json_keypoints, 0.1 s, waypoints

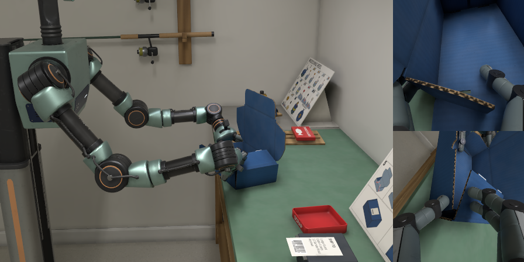R 631 -116 81, 24 83 -50, 59 28 75, 27, tips 0 -22 145, 12 21 146, -12 24 146. L 671 116 24, 32 -80 -50, -95 -25 -21, 71, tips 0 40 145, 12 -50 146, -12 -46 147. Base. Camera 457 -1492 664, 3 95 -31, 100 -4 -2
{"right": {"points": [602.7, -216.4, 140.9, 617.1, -122.9, 63.3, 645.3, -109.6, 99.1], "thumb": [0.0, -22.0, 144.7], "index": [11.5, 21.1, 146.0], "middle": [-11.5, 24.0, 146.2]}, "left": {"points": [631.8, 211.9, 84.2, 627.7, 104.1, 14.8, 713.4, 126.9, 33.6], "thumb": [0.0, 39.7, 144.9], "index": [11.5, -49.9, 146.2], "middle": [-11.5, -46.1, 146.6]}, "base": [0.0, 0.0, 0.000]}

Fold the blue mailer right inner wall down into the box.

{"right": {"points": [608.8, -203.0, 155.5, 617.3, -123.6, 62.8, 641.6, -100.7, 96.8], "thumb": [0.0, -22.8, 144.8], "middle": [-11.5, 22.3, 145.8]}, "left": {"points": [631.5, 209.4, 78.8, 626.5, 102.0, 8.2, 714.4, 125.1, 28.1], "thumb": [0.0, 44.2, 146.0], "index": [11.5, -45.2, 146.6], "middle": [-11.5, -45.5, 146.7]}, "base": [-0.2, -0.1, 0.000]}
